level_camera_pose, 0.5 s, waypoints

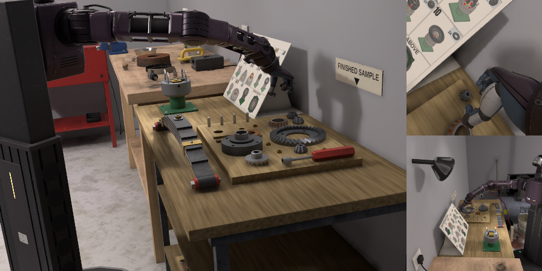R 240 409 1659, 0 100 0, 88 0 48, 31, tips 13 9 91, 13 69 91, 5 36 62, -8 34 56, -18 33 50. Base. Camera 514, -2 31 95, 100 7 0
R560602665500600500588500548031t500500500i500500500m500500500r500500500l500500500 B500500500

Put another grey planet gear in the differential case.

B515460512
